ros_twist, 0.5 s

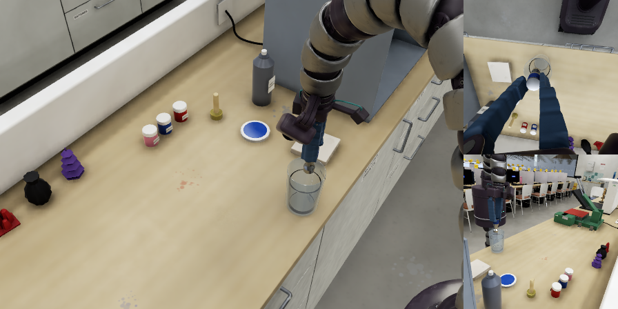R 468 -308 207, 3 -9 -100, -26 96 -10, 33. Camera 152 426 1005, 41 -56 -72, -81 -59 0

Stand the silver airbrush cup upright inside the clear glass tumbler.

twist: {linear: {x: 0.000, y: 0.003, z: -0.141}, angular: {x: 0.00, y: 0.00, z: 0.00}}
gripper: {position: 0.030}
